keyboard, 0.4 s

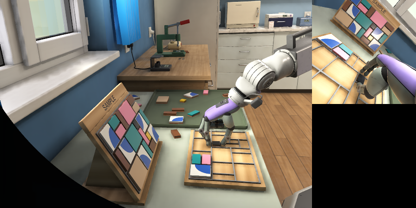R 165 395 760, 0 100 -1, -99 0 17, 29, tips 15 26 122, 24 69 123, 6 69 123, -9 30 74, -17 31 65. Base. Camera 1205, -1 33 94, 100 4 0

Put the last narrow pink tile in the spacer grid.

> r14 w2 x1 ring 0 0 2 little 0 1 5
